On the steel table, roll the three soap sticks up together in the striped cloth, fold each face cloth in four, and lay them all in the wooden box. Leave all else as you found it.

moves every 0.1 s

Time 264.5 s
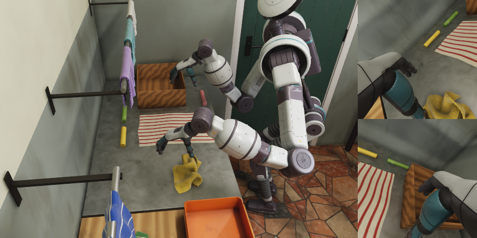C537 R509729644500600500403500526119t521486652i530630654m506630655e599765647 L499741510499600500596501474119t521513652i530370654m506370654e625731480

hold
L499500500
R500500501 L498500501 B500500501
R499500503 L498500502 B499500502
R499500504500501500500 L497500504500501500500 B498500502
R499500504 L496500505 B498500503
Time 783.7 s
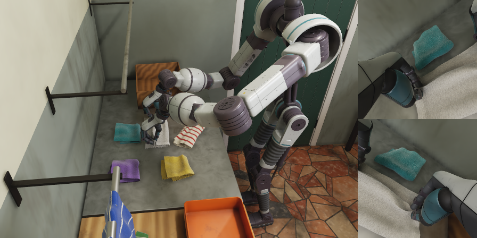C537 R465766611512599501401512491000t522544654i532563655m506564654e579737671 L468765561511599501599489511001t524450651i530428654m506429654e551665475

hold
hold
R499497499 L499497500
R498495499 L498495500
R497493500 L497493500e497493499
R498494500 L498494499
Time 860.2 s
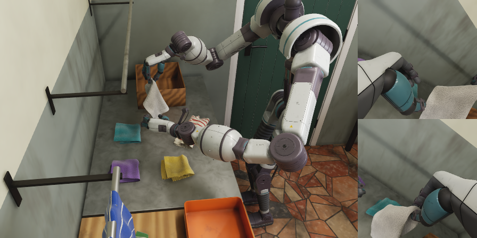C537 R466700602476597496405476482001t521543654i529565655m506565655e554714692 L472726560476531592597505524043t521474653i530411655m506410654e600688450

hold
hold
hold
hold
hold
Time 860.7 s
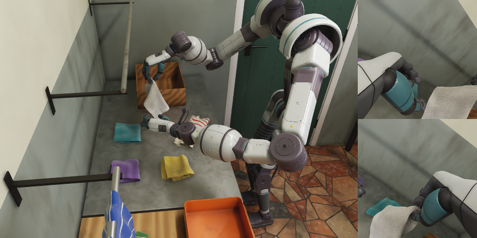C537 R466700602476597496405476482001t521543654i529565655m506565655e554714692 L472726560476531592597505524043t521474653i530411655m506410654e600688450

hold
hold
hold
hold
hold
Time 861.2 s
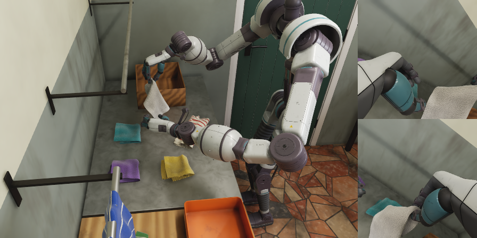C537 R466700602476597496405476482001t521543654i529565655m506565655e554714692 L472726560476531592597505524043t521474653i530411655m506410654e600688450

hold
hold
hold
hold
hold
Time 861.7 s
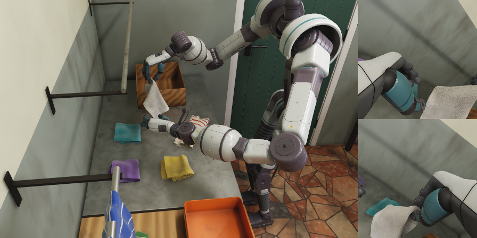C537 R466700602476597496405476482001t521543654i529565655m506565655e554714692 L472726560476531592597505524043t521474653i530411655m506410654e600688450

hold
hold
hold
hold
hold
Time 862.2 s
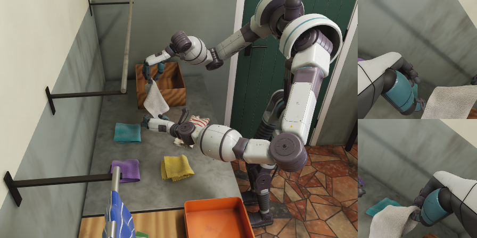C537 R466700602476597496405476482001t521543654i529565655m506565655e554714692 L472726560476531592597505524043t521474653i530411655m506410654e600688450

hold
hold
hold
hold
hold
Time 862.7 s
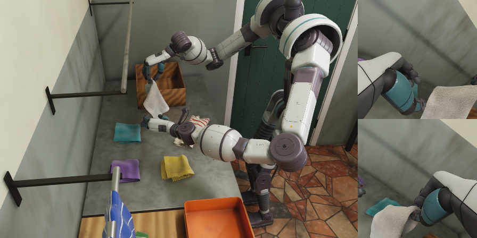C537 R466700602476597496405476482001t521543654i529565655m506565655e554714692 L472726560476531592597505524043t521474653i530411655m506410654e600688450

hold
hold
hold
hold
hold
hold
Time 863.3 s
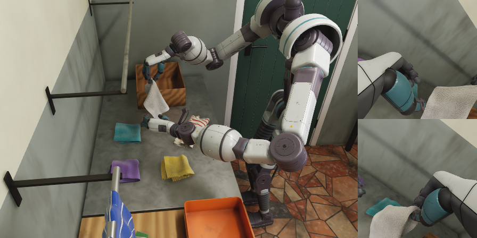C537 R466700602476597496405476482001t521543654i529565655m506565655e554714692 L472726560476531592597505524043t521474653i530411655m506410654e600688450

hold
hold
hold
R499500496 L501498493498500499500
R497500492 L503496486495499499500
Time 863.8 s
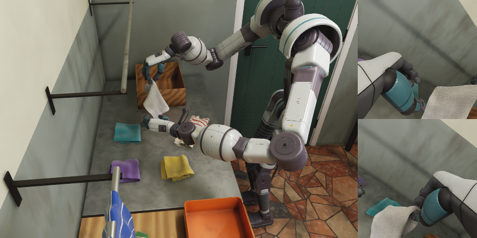C537 R466700601476597496405476482001t521543654i529565655m506565655e554715692 L472726558476533591597505524043t521474653i530411655m506410654e600687450

R496499486 L504493479493499500500
R496499483500501500500 L506494476491499499500
R495499480 L506492471489499499500
R495499477500501500500 L507491469488500499500
R495500476 L508493467487500499500
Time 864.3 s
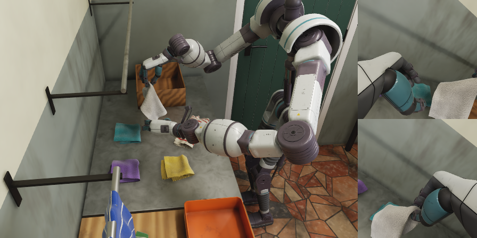C537 R463700591477597496404476484001t521543654i529565655m506565655e550714683 L475723543475549583597508524043t521474653i530411655m506410654e601667440

R495499475500501501500 L508492466487499499500e506456485
R494499475 L508492466487499499500e507459487
R495500475500501500500 L509493468487500498500e507461489
R496500475500501500500 L508493471487501498500
R496499474500501501500 L507494472487501499500
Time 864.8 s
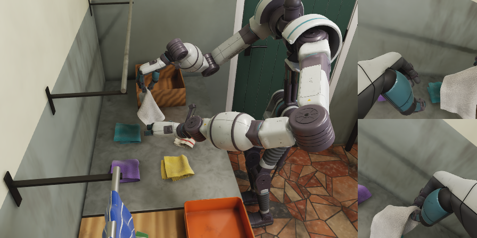C537 R460699578476597496404476485001t521543654i529565655m506565655e545714671 L479720526475567569597512523043t521474653i530411655m506410654e605647434

R496502472500502500500e492495477 L508495471486501499500
R496502469e487488482 L510496470485502498500e509470495
R495501467500501501500e483483485 L509494469484503498500e512475495
R496503466500501501500e487487480 L510497470484503498500e511478496
R496505467500502500500e492494474 L510497471485503498500e511481497
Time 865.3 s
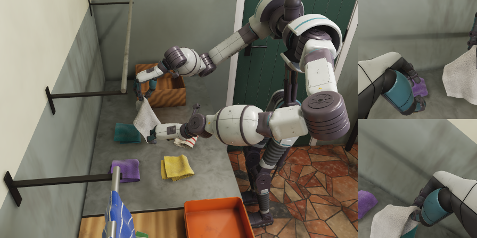C537 R458701561476597498404476488001t521543654i529565655m506565655e539708660 L484719509478584549597516516043t521474653i530411655m506410654e611633431

R496503468e495495472 L509495473486503499500e513487497
R497503471e497496475 L508497475487503499500e513494497
R498503474500501501500e498497478 L507498478488503498500e513499497
R498502480 L506498483490502498500
R498502486499501500500 L505499488493502499500
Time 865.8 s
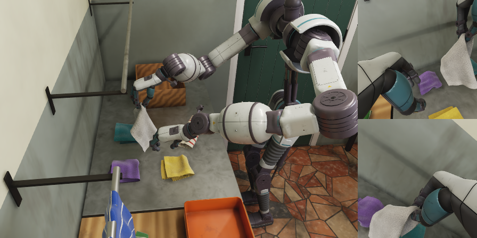C537 R456703548476597498403476490001t521543654i529565655m506565655e537706647 L488718496482593532598517508043t521474653i530411655m506410654e618630430

R499500493 L502499494
R500500498
R500500500 L500499501499500500500
hold
L500500500
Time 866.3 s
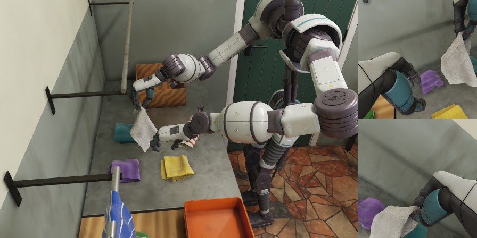C537 R456703546476597498403476491001t521543654i529565655m506565655e537706645 L489718495482594530598517507043t521474653i530411655m506410654e619629430

hold
hold
R501505503 L500500501499500500500t500498500i500502500m500502500
R501510506 L500500503497500500500t500497500m500501500
R502515509500500501500 L500500505495500500500t501490498i500506499m500503499
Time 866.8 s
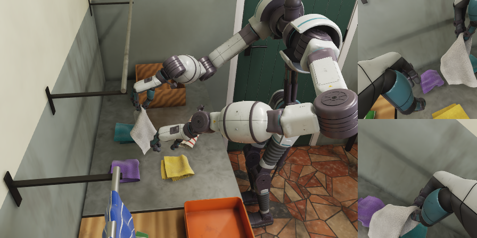C537 R456706548476597498403476491001t521543654i529565655m506565655e538707647 L489718496482595527598517506039t522471653i530413655m506411654e618629430

R502516511 L500500506495501500500t500498500i500502500m500502500
R503519512 L501501507494501500500t500495499i500504499
R503519513 L501502508493501500500t499503501i500499501
R504519515500500501500e508509519 L500502509494501500500
R504518515 L500502509494501499500
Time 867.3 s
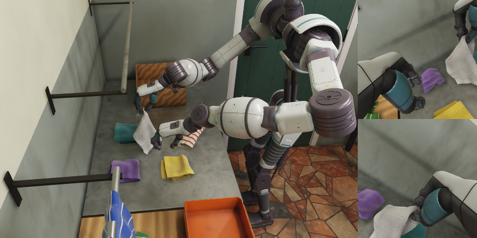C537 R458715555474597498404474491001t521543654i529565655m506565655e542713654 L489719499482597517598517503035t521469653i530414655m506413654e615630430

R504517517500500501500 L500502511494501499500i500499500
R504516518 L499502513493501500500
R505517520500499501500 L500504514493501500500
R505515521 L500504516493501500500
R505516523500499501500 L499505517494501500500
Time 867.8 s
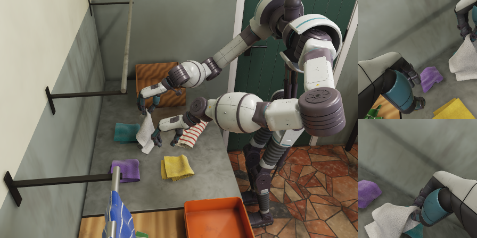C537 R461724565473596497404473490001t521543654i529565655m506565655e548718665 L489721506483598505598517499036t521470653i530414655m506413654e608630432

R506515523 L499505518495502500500
R506516523500500501500e513505526 L499506518496501500500
R506515522e512504526 L499506518497501500500
R506515522500499501500 L499506518
R506516521 L499507519
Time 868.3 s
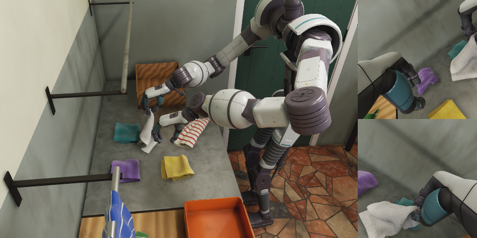C537 R464732577471596497405471488001t521543654i529565655m506565655e555721678 L488724515483598500598517496036t521470653i530414655m506413654e599631435

R505515522 L498507520
R505514522500500501500 L498507521e481502508
R507516523 L498507522e480502509
R507514522 L498507523e480504509
R506514522500499500500 L499508523e480505510
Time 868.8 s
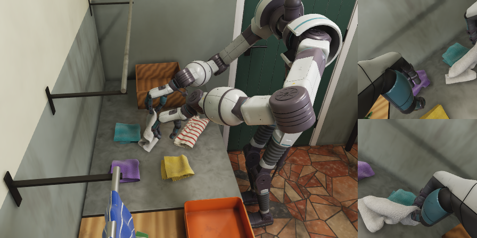C537 R467740588470595497405470488001t521543654i529565655m506565655e563723690 L487728527483598500598517496036t521470653i530414655m506413654e589633439

R506514522 L499508522
R506513521 L498506521
R506513521 L498507520
R506513522e513497523 L499508520
R506512522499499500500 L499507519
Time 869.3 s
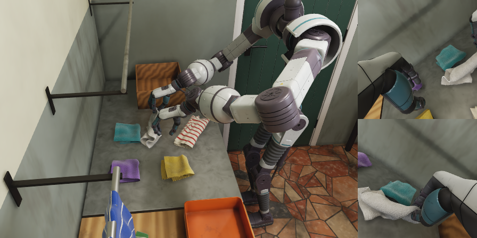C537 R470746600470595496406469488001t521543654i529565655m506565655e570722701 L487731538483598501598517496036t521470653i530414655m506413654e579636444

R506512523 L499507520
R506513523t503528490 L498508520e481505512
R506513523 L498507520e481505513
R506513524 L498508519e483506512
R505510522500499501500 L498506519e485507512
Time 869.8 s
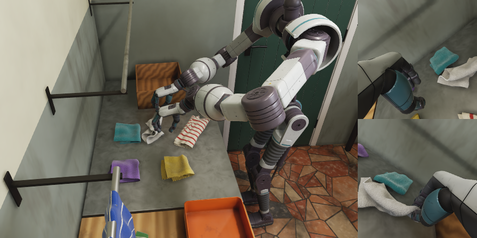C537 R473753612470595496406469487001t521543654i529565655m506565655e578720713 L486735548483598501598517496036t521470653i530414655m506413654e570639450

R506510521 L499507518e486507512
R506510519 L500506515e488506511
R504508516 L499505513
R503507512 L499504509
R502505508 L500504507
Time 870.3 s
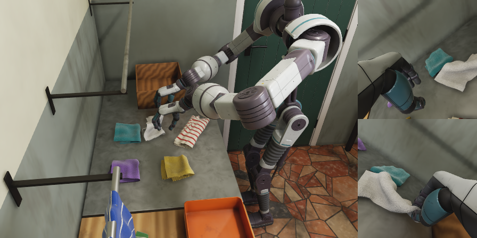C537 R476757620469595495406469486001t521543654i529565655m506565655e584718721 L485738555483598501598517496036t521470653i530414655m506413654e564642455

R502502505
R501501502 L500501501
hold
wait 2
L499503505500499500500
L497506511
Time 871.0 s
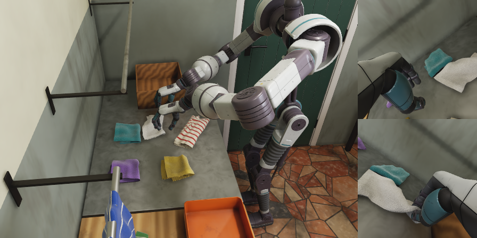C537 R476757621469595495406469486001t521543654i529565655m506565655e585718722 L485739556483598501598517497036t521470653i530414655m506413654e563643457

L496509516
L494510519500499499500e482506517
L494512521e480507521
L493513524499499499500
L494514523499498500500
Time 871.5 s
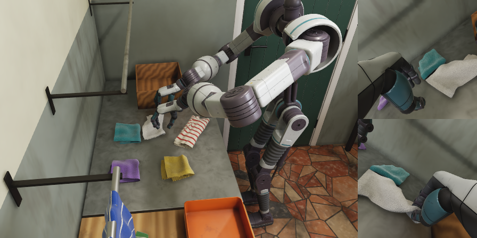C537 R476757621469595496406469486001t521543654i529565655m506565655e585718722 L482744566484599500599516498036t521470653i530414655m506413654e554647466

L494514522
L495514520500499500500e487512519
L495513519e487510519
L496515518e489511518
L497517518500499500500e490514518
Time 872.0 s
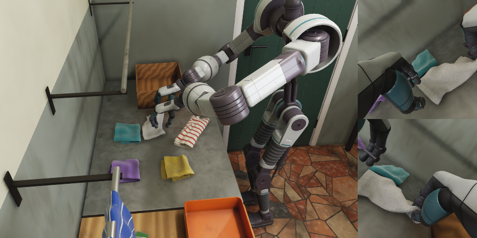C537 R476758621469595496406469486001t521543654i529565655m506565655e585718722 L480752577485599499599515500036t521470653i530414655m506413654e547654476

L495514517e491512517
L496513516e492511516
L498513512e494510513
L498509508e496507509
L499504504
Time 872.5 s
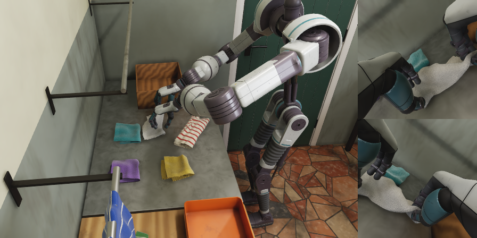C537 R476758621469595495406469486001t521543654i529565655m506565655e585718722 L478759584484599499599516501036t521470653i530414655m506413654e543659484

L500501502
L500500500500499500500
hold
hold
R501502502500500503500 L500501500500501500500
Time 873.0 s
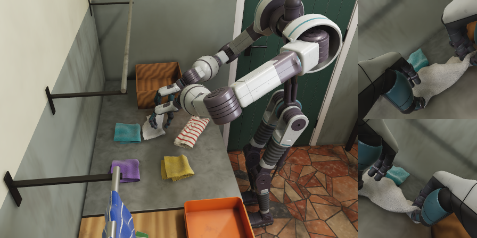C537 R476758621469595495406469486001t521543654i529565655m506565655e585718722 L478759585484599499599516502036t521470653i530414655m506413654e543660484

R502503504499500506500 L501502499500503499500
R503504504499500507500 L502504499
R502503503499499507500 L501504499501502499500
R502504502499499506500 L502507501
R501505502500500504500e507502502 L501508501
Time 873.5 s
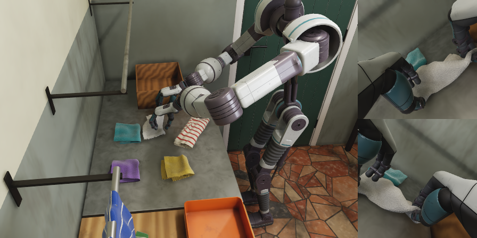C537 R477759623459591494410459486001t521543654i529565655m506565655e591719723 L478761584486599500599514498036t521470653i530414655m506413654e544661483

R501504501500500503500 L501510502
R500503500500500502500 L500509502
L501509501e498503504
R500501500 L501508500
L500508500
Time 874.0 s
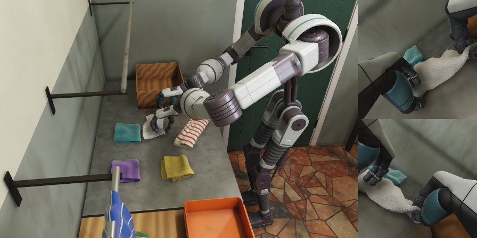C537 R477761623457590494411456486001t521543654i529565655m506565655e593720723 L479766585486599500599514498036t521470653i530414655m506413654e543663485

R500501500 L500507500500500501500
L500505500
L500504500
hold
hold
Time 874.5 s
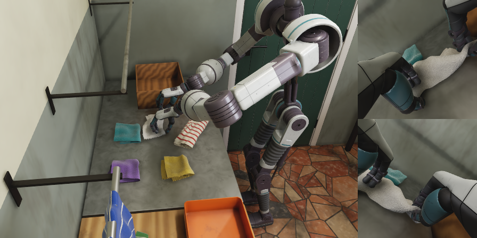C537 R477761623457590494411456486001t521543654i529565655m506565655e593720723 L479768585485599500599515498036t521469653i530414655m506413654e544665485

hold
Lt501501500
Lt501499500i500503500m500501500
Lt501496500i500506500m500505500
hold
Li500507499m500505500
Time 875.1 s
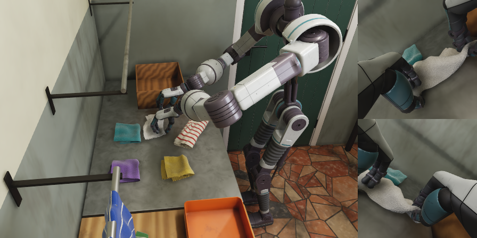C537 R477761623457590494411456486001t521543654i529565655m506565655e593720723 L479768585486599500599514498029t521467653i530419655m506417654e544665485

Lt500496500i500507499m500505500
Li500506500m500505500
Lt500496500i500504500m500505500
Lt500496500i500505500m500505500
Lt500496500i500506500m500505500
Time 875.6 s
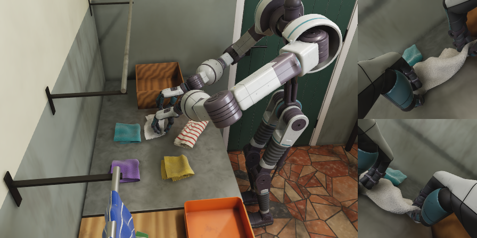C537 R477761623457590494411456486001t521543654i529565655m506565655e593720723 L479768585485599500599515498017t521463653i530427655m506424655e544665486

Lt500496500m500506500
Lt500495500i500506500m500506500
Lt500495500i500506500m500506500
Lt500495500i500507499m500506499
Lt500494500i500508499m500506499
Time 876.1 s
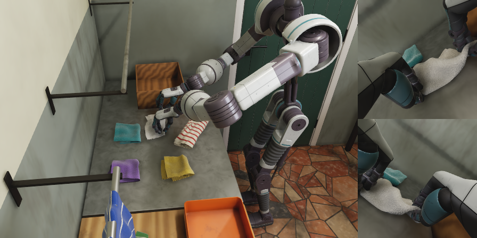C537 R477761623457590494411456486001t521543654i529565655m506565655e593720723 L479768585485599500599515498006t522459654i530434655m506432655e544665486

Lt500493500m500506500
Lt500498499i500502499m500503499
Lt500487496i499509497m500505498
Lt501478493i499516494m501508496
Lt502472490i499520492m501510495
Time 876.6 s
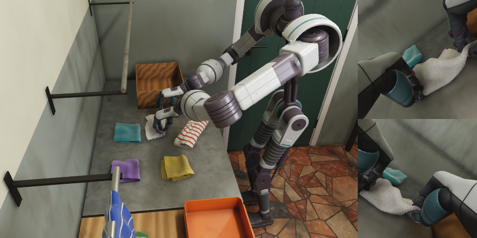C537 R477761623457590494411456486001t521543654i529565655m506565655e593720723 L479768585485599500599515498000t522456654i530436655m506436654e544665486

hold
Lt502473490
Lm500506497
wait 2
R499499500500500499500 L500499498
R499497499500500498500 L500494497
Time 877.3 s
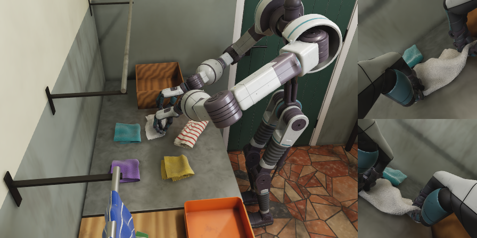C537 R477761623458590494411457486001t521543654i529565655m506565655e593720723 L479767585485599500599515498000t522454654i533437655m506438653e544665485

R498494498500499497500 L499488496499501500500
R498492497501499496500 L498484495e501486494
R497490497501499496500 L498481495500501501500e501485493
R497491496500499496500 L497481495e502486492
R496491496500499496500 L497483493500501500500e502488491
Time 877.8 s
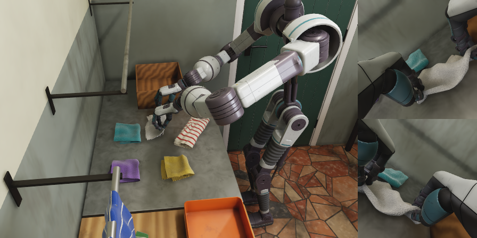C537 R476756621464593494408463485001t521543654i529565655m506565655e587717723 L478759582484599500599516497000t522454654i533437655m506438653e544659482

R493488495501499496500 L494481492e502486490
R490486493501498497500 L493481491500501500500e503485490
R489485491501498497500 L492481491e503485491
R488483491501499497500 L490479489e503484491
R488483491500499496500 L490480490500501500500e503485491
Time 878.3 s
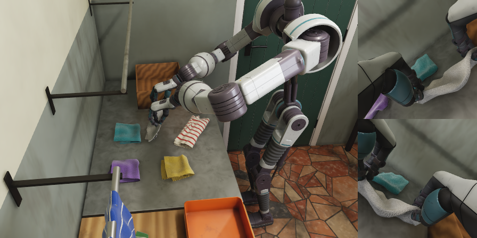C537 R470748617469595495407469482001t521543654i529565655m506565655e578714721 L473748577484599500599516495000t522454654i533437655m506438653e546651477

R488483492500499496500 L491481491e503486492
R488481493501499497500 L491481491500500501500e503486492
R490482494 L492481492e503487493
R492483495500500498500 L493482494500500501500e503488494
R492482495500500498500 L493480495e503488494
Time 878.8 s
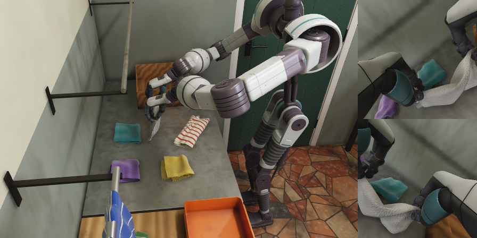C537 R465739614474596495406473481001t521543654i529565655m506565655e569711717 L469738573482598500598518495000t522454654i533437655m506438653e547644473

R491480495500500498500 L493479494500500501500e503487494
R491481495501500498500 L493481494501500501500e503488494
R491480496501500498500 L493481495e503488495
R492482496500500498500 L494481496500500501500
R494484497 L495484496500500501500
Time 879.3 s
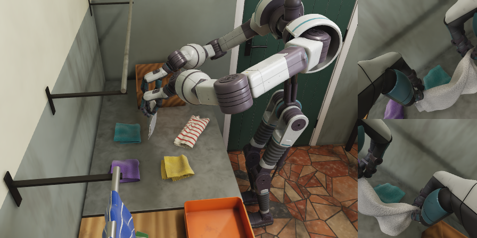C537 R461729612477597495405477481001t521543654i529565655m506565655e561708714 L465727570480598501598520495000t522454654i533437655m506438653e549638470

R496488497500500499500 L496488497500500501500
R497490498 L497491498500500501500
R498495499
hold
L500500500
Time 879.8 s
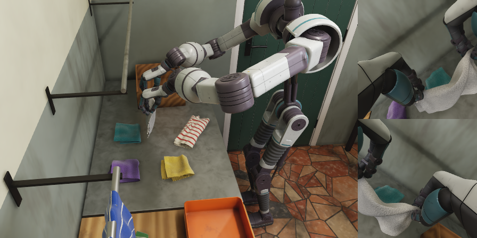C537 R460726611478597496405477481001t521543654i529565655m506565655e559706712 L464725570479598501598521495000t522454654i533437655m506438653e550636469

hold
hold
hold
hold
hold
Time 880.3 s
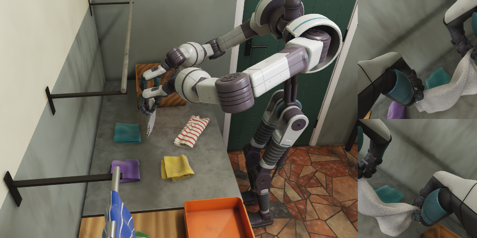C537 R460726611478597496405477481001t521543654i529565655m506565655e559706712 L464724570479598501598521495000t522454654i533437655m506438653e550636469

hold
hold
hold
hold
hold
